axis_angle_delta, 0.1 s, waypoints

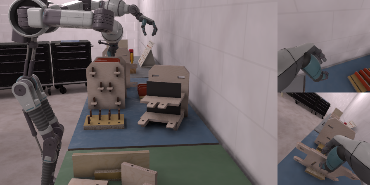R 499 164 192, -1 -1 -100, 1 100 -1, 26, tips 21 35 154, 33 81 155, 9 81 155. L 811 356 414, -1 -47 -88, -100 2 0, 42, tips 21 -27 153, 34 -89 154, 9 -89 154. Base. Camera 549 -2011 565, 7 96 -26, 100 -7 -1

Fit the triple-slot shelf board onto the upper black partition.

right position: 0.1 0.1 -1.4; rotation: 0.55 -0.62 -0.55 0.5; gripper: 2.5; thumb: 0.0 0.0 0.0; index: 0.0 0.0 0.0
left position: 0.0 0.0 0.1; rotation: -0.31 -0.94 -0.15 0.1; gripper: 4.1; thumb: 0.0 0.0 0.0; index: 0.0 0.0 0.0; middle: 0.0 0.0 0.1
base: 0.0 0.0 0.0
